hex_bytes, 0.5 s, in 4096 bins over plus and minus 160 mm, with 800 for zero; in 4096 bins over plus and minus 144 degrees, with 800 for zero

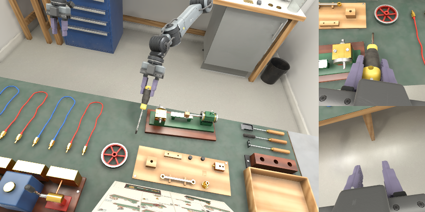R -423 602 873, -7 91 -42, -98 0 18, 40. L 30 626 547, -16 71 -69, -94 9 32, 32. Base. Camera 768, 10 79 60, 99 -13 0

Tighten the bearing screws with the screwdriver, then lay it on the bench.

800800800800800800937BEE5CE6047DF6C0841C2D800800800
